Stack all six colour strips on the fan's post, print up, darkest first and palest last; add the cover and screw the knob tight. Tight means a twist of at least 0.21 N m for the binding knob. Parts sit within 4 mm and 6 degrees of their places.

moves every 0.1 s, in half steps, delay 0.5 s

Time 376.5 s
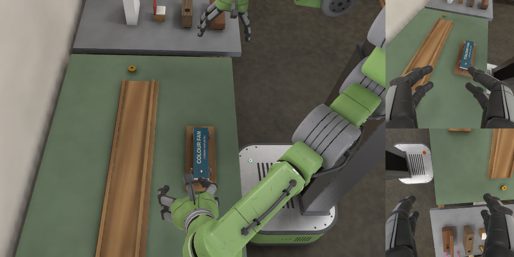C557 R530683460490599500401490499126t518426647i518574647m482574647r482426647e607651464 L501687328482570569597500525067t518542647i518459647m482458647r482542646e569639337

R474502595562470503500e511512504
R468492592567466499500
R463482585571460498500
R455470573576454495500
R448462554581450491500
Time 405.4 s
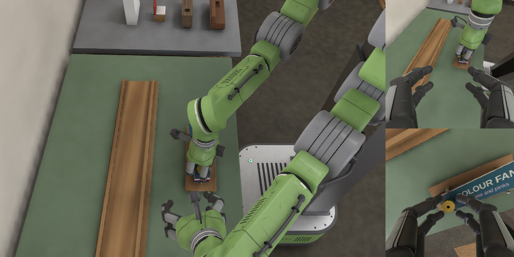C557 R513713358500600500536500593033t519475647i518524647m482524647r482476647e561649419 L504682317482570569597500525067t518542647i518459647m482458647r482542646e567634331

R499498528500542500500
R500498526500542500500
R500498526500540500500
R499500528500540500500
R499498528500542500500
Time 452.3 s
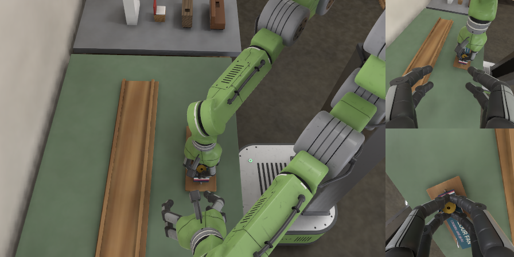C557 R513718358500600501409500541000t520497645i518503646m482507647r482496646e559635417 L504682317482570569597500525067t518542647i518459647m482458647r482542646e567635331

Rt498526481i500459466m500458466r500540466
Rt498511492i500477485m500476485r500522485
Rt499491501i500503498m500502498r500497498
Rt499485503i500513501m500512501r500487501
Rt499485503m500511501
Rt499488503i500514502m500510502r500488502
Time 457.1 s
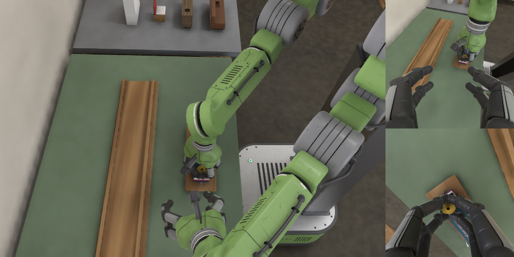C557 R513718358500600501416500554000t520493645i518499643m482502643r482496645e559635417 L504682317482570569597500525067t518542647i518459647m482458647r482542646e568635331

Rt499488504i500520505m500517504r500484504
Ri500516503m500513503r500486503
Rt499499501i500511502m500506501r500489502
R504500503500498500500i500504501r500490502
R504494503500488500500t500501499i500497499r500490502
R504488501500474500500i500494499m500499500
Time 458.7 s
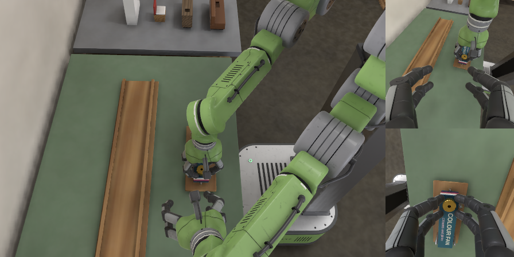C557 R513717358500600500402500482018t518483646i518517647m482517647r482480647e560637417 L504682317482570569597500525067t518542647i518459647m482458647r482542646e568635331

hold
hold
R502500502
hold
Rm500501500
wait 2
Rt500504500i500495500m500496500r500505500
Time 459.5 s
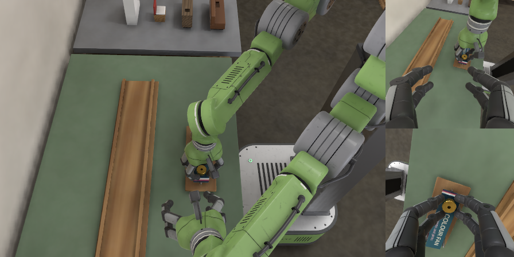C557 R513718358500600500406500466018t518483646i518517647m482516646r482483647e560639418 L504682317482570569597500525067t518542647i518459647m482458647r482542646e567635331

hold
Rt500504500i500495500m500496500r500505500
Rt500504500i500495500m500495500r500505500
Rt500499500i500495500m500495500r500505500
Rt500499500i500495500m500495500r500505500
Ri500497500m500495500r500506500
Ri500498499m500498500r500502499
Rt500513494i500480489m500482490r500520489
Rt500526486i500464475m500467476r500536475
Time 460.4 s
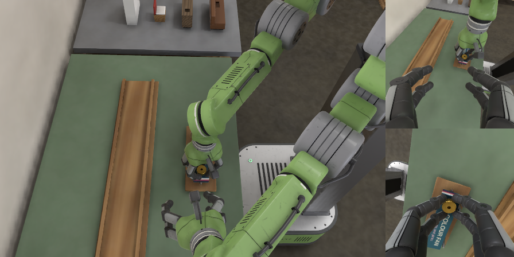C557 R513718358500600500406500466007t518488647i518511647m482511647r482489647e560639418 L504682317482570569597500525067t518542647i518459647m482458647r482542646e568635331

Rt500528483i500460470m500463471r500539470
Rt499526484i500462471m500465472r500538470
R504498503t499526484i500463471m500464472r500539469
R504502503t499526483i500462470m500464471r500539468
R502504502500510500500t499499503i500501503m500502503r500500502
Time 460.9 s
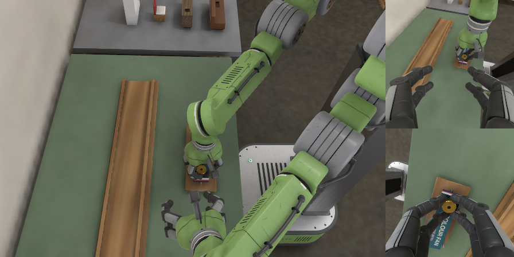C557 R513718358500600500406500467000t519491645i518505645m482503645r482495645e560639418 L504682317482570569597500525067t518542647i518459647m482458647r482542646e568635331

R502502500500530500500
R504502501500546500500
R504504501500552500500t500505500
R504504501500552500500t500510495i500486492m500487493r500513493
R504504501500552500500t500523487i500468479m500470480r500530480
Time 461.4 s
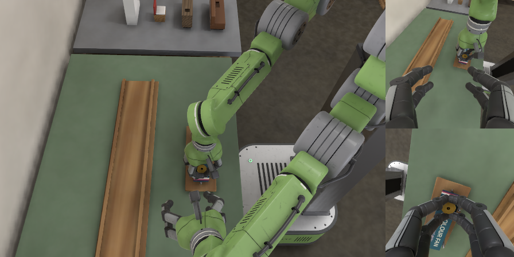C557 R513718358500600500406500466000t519493644i518503644m482502643r482496645e560639418 L504682317482570569597500525067t518542647i518459647m482458647r482542646e568635331

R504504501500552500500t499532476i500456461m500458463r500542463
R506502501498554500500t499533476i500456461m500456462r500543462
R506502501498554500500t499532477
R504502501500552500500
R506502499500542500500i500458463
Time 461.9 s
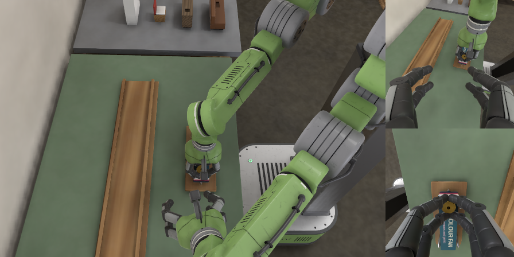C557 R513718358500600500400500501000t519492647i518504647m482504646r482497646e559637417 L504682317482570569597500525067t518542647i518459647m482458647r482542646e567635331

hold
hold
R504502499i500457462
Rr500541464e503556505
hold
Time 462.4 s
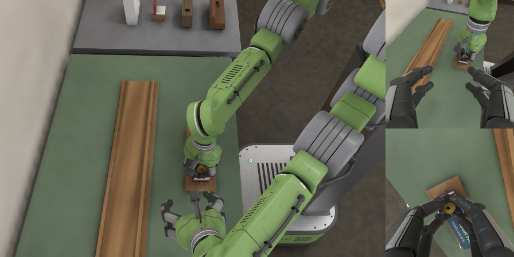C557 R513718358500600500413500549000t520496645i518502645m482505646r482498645e559635417 L504682317482571569597500525067t518542647i518459647m482458647r482542646e567635331

hold
Rt498525483i500460467m500458467r500538469
Rt499510493i500478485m500476485r500520486
Rt499493501i500503498m500501498r500495499
Rt499486503i500513501m500511501r500485502
Ri500514501m500511501
Rt499488503i500515502m500513502r500483504
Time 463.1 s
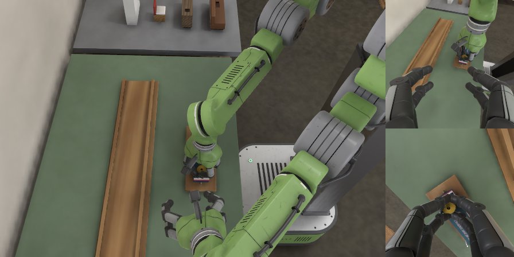C557 R513718358500600500415500553000t520497644i518504646m482505646r482498645e559635417 L504682317482570569597500525067t518542647i518459647m482458647r482542646e567635331

Rt499493502i500511502m500511502r500484504
Rt499498500r500488502
R504498503500496500500t500501500i500502501r500487503
R504490503500484500500i500497500m500504502r500487503
R504486501500462500500i500496499m500501501r500487503
R504492501500434500500t500501500m500498500
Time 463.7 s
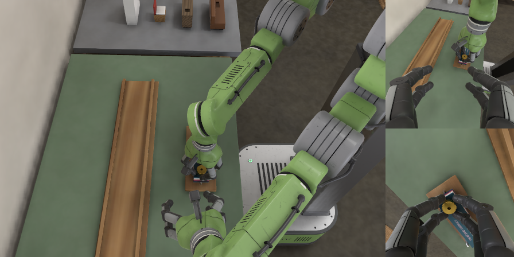C557 R513718358500600500415500553018t519482647i518517646m482515646r482488645e559635416 L504682317482570569597500525067t518542647i518459647m482458647r482542646e568635331

R504496503500414500500m500497499r500495501
R501498504500406500500i500499500r500505499
R501502504500418500500r500508499
R502506502500438500500m500499500r500508499
R502506502500462500500
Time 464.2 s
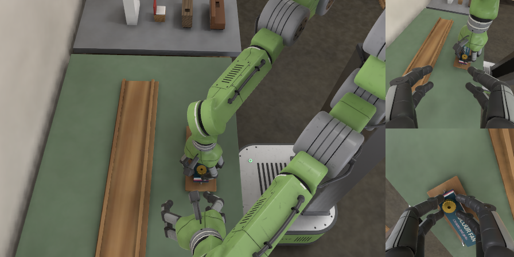C557 R513717358500600500409500542020t519482647i518519647m482520647r482479647e560635417 L504682317482570569597500525067t518542647i518459647m482458647r482542646e568635331

hold
R502500502
hold
hold
Rt500505500i500495500m500496500r500506500
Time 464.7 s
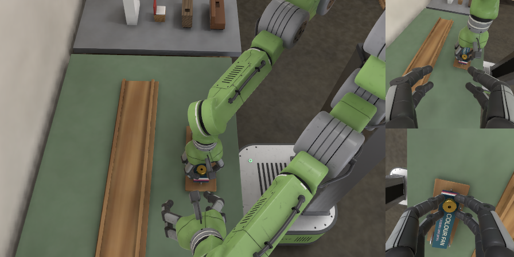C557 R513717358500600500404500473018t519483647i518517646m482518646r482481647e560638417 L504682317482570569597500525067t518542647i518459647m482458647r482542646e568635331

hold
Rt500505500i500495500m500495500r500506500
Rt500505500i500495500m500495500r500506500
Rt500505500i500495500m500495500r500506500
Rt500501500i500495500m500495500r500506500
R502500502t500502500i500499500m500499500r500504499
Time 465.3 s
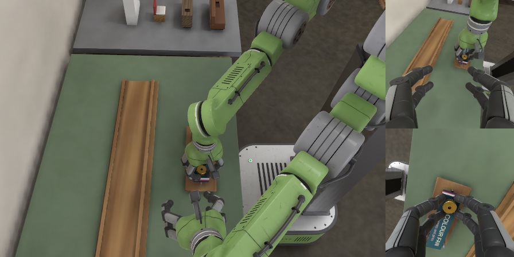C557 R513718358500600500406500467013t519486647i518515647m482515647r482485647e560639417 L504682317482570569597500525067t518542647i518459647m482458647r482542646e568635331

R502504502t500515493i500480490m500480490r500521489
R502506502500510500500t500528484i500463476m500464476r500537474
R502504502500530500500t499534476i500455463m500456463r500545461
R502502502498544500500t499529479i500459466m500460467r500542464
R502502502498550500500
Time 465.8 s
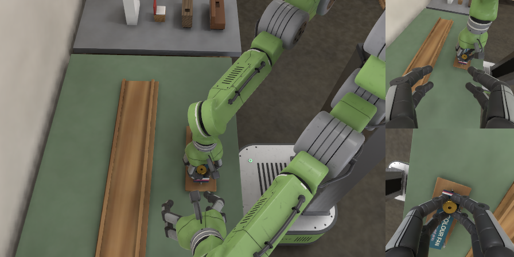C557 R513718358500600500406500467004t519490647i518510647m482509647r482492648e560639417 L504682317482570569597500525067t518542647i518459647m482458647r482542646e568635331

R502502502500552500500
R502502502500552500500
R504502503500552500500t498529478
R504502503500552500500
R504502503500552500500
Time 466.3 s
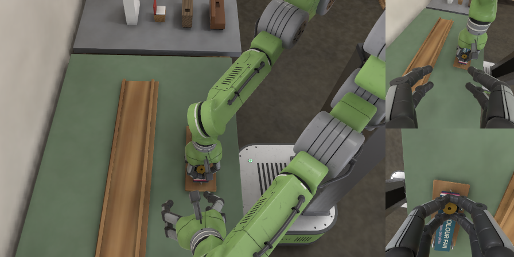C557 R513719358500600500400500492000t520497645i518504644m482503644r482497645e560638417 L504682317482570569597500525067t518542647i518459647m482458647r482542646e567635331

R504502503500552500500
R504502503500542500500
R506502501500524500500
hold
hold
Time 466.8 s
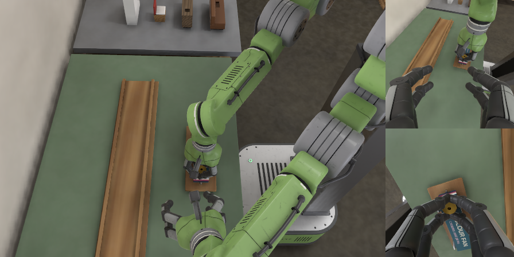C557 R513719358500600500407500536000t520497645i518503644m482504644r482498645e559636417 L504682317482570569597500525067t518542647i518459647m482458647r482542646e567635331

Rt498529479i500461467m500459467
Rt498521486i500470478m500469478r500532476
Rt499501497i500494495m500493495r500507494
Rt499488502i500512502m500511502r500488501
Rt499486503i500514503m500512503r500486502
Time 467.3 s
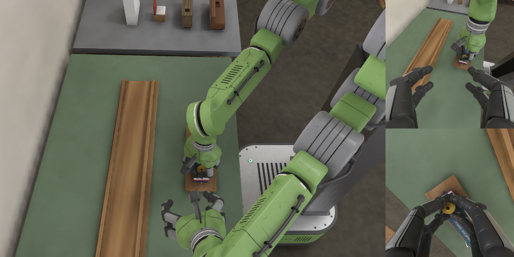C557 R513719358500600500416500554000t520497645i518503644m482505644r482497645e559636417 L504682317482570569597500525067t518542647i518459647m482458647r482542646e567635331

Rt499486504i500515504m500513504r500483504
R506502499t498488503i500512503m500511503r500483504
Ri500509502r500487502
R504504501500498498500t499499500i500507501m500507501r500488502
R504494503500488498500t500502500r500487503
R504486503500474500500i500499500m500505502r500487504
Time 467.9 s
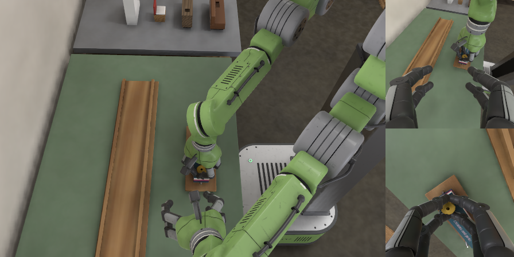C557 R513719358500600500416500554001t520491644i518509644m482509644r482495643e559636417 L504682317482570569597500525067t518542647i518459647m482458647r482542646e567635331

R504488503500446500500i500496500m500500501
R506494501498422500500t500501500m500497500
R504498503500410500500i500497499m500496499r500498500
R501500504500410500500r500505499
R500502502500428500500r500508499
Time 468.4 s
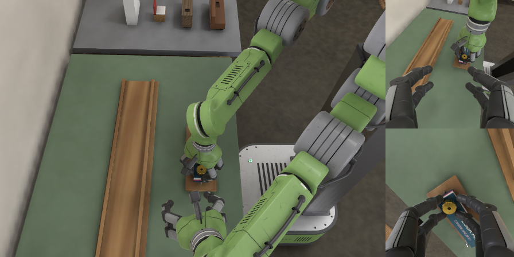C557 R513718358500600500414500551024t518481647i518521647m482519647r482484645e559635416 L504682317482570569597500525067t518542647i518459647m482458647r482542646e567635331

R502506502500450500500r500507499
R502504502500474500500r500505499
hold
R502498502
hold
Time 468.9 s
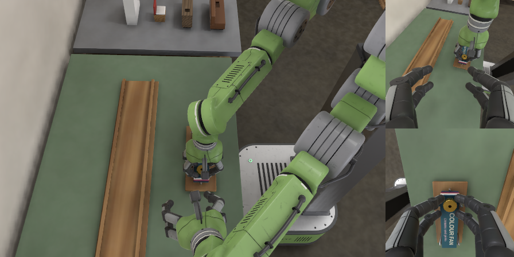C557 R513717358500600500402500482018t518483647i518517646m482518647r482477648e560638417 L504682317482570569597500525067t518542647i518459647m482458647r482542646e568635331

Rt500504500i500498500m500497500r500503500
Rt500506500i500496500m500495500r500505500
Rt500506500m500495500r500505500
Rt500506500i500496501m500495500r500505500
Rt500501500i500496501m500495500r500506500
Ri500495500m500495500r500505500
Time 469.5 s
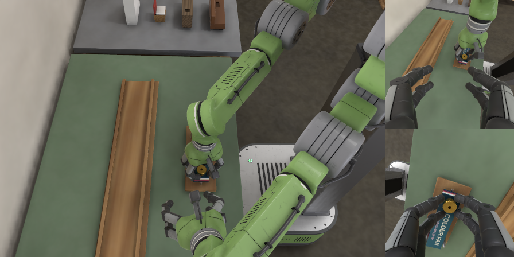C557 R513718358500600501406501466018t518483647i518517646m482517647r482483647e560639417 L504682317482570569597500525067t518542647i518459647m482458647r482542646e568635331

Rt500499499i500499499m500494500r500506500
R502502502t500502499i500497499m500496499r500503499
R504506501500502502500t500516493i500479490m500481490r500519490
R504506501500520502500t500527485i500463477m500467477r500533477
R504504503498538500500m500467477r500534477
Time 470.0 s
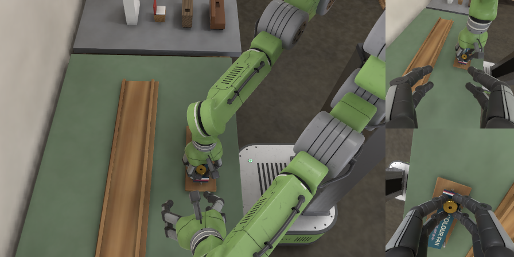C557 R513718358500600500406501467007t518490647i518512647m482511647r482490647e560639417 L504682317482570569597500525067t518542647i518459647m482458647r482542646e568635331

R502500502498548500500m500471480
R502500502500552500500t499520488i500472481r500529480
R502500502500552500500t499524485i500468477m500466475r500532476
R502500502500552500500t499527482i500465473m500462470r500535472
R502502502500552500500t499530479i500462468m500458465r500538467
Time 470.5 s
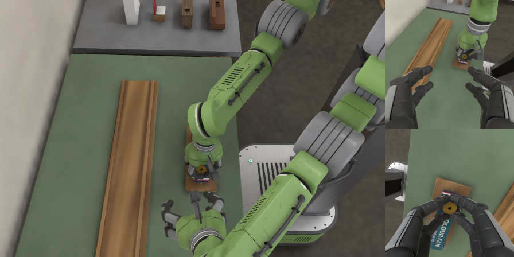C557 R513719358500600501404500471000t519497644i518503644m482503644r482498644e560639417 L504682317482570569597500525067t518542647i518459647m482458647r482542646e568635331

R504502503500552500500r500538467
R504502503500552500500
R502502502500548500500i500463469
R502502502500530500500
Rt499530478
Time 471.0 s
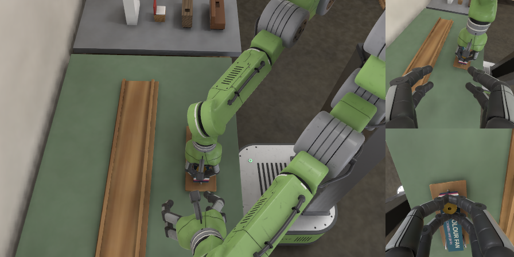C557 R513719358500600500401500515000t519495645i518501643m482504645r482499644e560637417 L504682317482570569597500525067t518542647i518459647m482458647r482542646e567635331

Re509554510
Re509554510
hold
hold
Rt499530479m500459466r500538468
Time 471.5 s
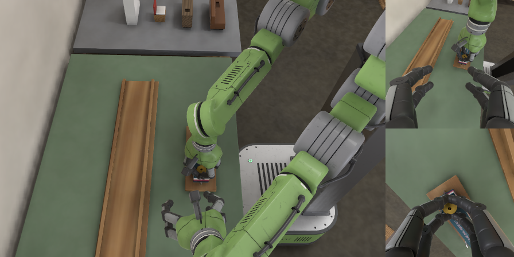C557 R513719358500600500415500553000t519495645i518501643m482505645r482499643e559636417 L504682317482570569597500525067t518542647i518459647m482458647r482542646e567635331

R504502503500500500500t499522486i500473480m500468477r500528479
Rt499503497i500496497m500491494r500505496
Rt499490501i500513503m500510501r500486502
Rt499488502i500516504m500513502r500484503
Rt499486503i500519504m500513503r500483504
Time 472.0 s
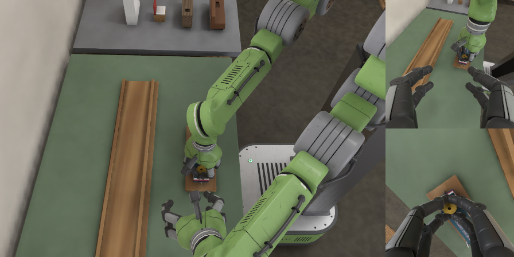C557 R513719358500600500416500554000t519495645i518501643m482505645r482499643e559636417 L504682317482570569597500525067t518542647i518459647m482458647r482542646e567635331

Rt499489503i500517504m500511503r500484504
Rt500496501i500512502m500509502
R504502503500498500500t500501500i500509502m500508502r500488503
R504494503500488500500i500501501r500488503
R504486503500474500500t500502500i500495500r500487504
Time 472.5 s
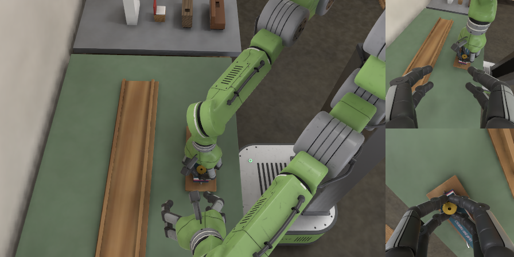C557 R513719358500600500416500554007t519487645i518510645m482511645r482490645e559636417 L504682317482570569597500525067t518542647i518459647m482458647r482542646e567635331

R504486501500446500500i500494499m500501501
R504492501500422500500m500497500r500493502
R504498503500408500500i500498499m500496499r500497501
R501500504500410500500r500505499
R500504502500428500500i500499500m500498499r500507498
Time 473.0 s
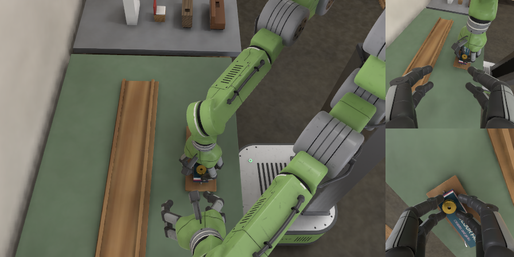C557 R513718358500600500413500549025t518482647i518523648m482521647r482483646e559635417 L504682317482570569597500525067t518542647i518459647m482458647r482542646e567635331

R500506502500450500500r500507498
R502504502500474500500m500499500
Re507552507
Re507550507
Rr500501500
